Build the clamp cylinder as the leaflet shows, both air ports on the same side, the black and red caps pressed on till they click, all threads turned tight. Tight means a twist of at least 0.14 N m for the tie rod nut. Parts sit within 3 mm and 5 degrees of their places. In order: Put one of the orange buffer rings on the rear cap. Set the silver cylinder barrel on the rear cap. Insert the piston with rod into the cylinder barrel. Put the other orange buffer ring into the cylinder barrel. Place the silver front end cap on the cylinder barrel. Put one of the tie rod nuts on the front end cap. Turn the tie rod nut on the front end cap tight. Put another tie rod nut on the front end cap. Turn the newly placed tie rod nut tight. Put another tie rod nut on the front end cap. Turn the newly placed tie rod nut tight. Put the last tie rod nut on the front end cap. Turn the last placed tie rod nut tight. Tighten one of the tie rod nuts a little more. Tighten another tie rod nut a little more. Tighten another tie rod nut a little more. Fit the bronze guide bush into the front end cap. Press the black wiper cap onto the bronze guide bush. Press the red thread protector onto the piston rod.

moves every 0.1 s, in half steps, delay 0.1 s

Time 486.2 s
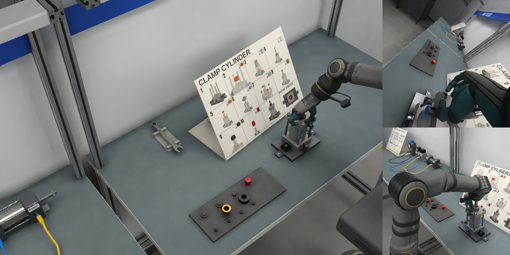C546 R580768510500600500405500469011t514523591i515556592m505536563e653700464

R499500501499458501500
R500500500499462501500
R500500503499474499500
R501500501
hold
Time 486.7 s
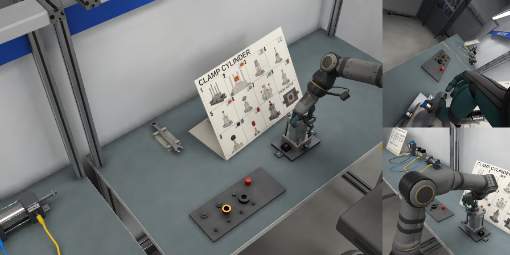C546 R580768511500600500417500444011t514523591i515556592m505536563e648701469

hold
Rt501503500i500497500
Rt501505500i501495500
R500498500i501495500
Ri500495500
Ri500495500
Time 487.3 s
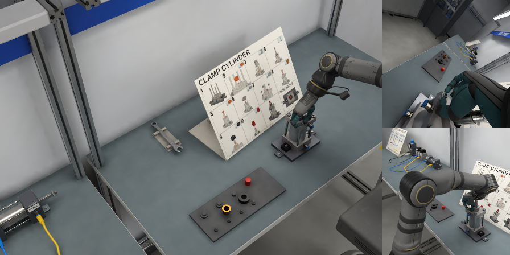C546 R580768510500600499417500444004t515527591i515552592m505536563e647701470

R499500501t500499500i501495500
Rt500502498i501495497
Rt502513492i503487490m500500498
Rt503523485i505480483m500500497
Rt504525483i506478481
Rt504526482i506476480m500500497
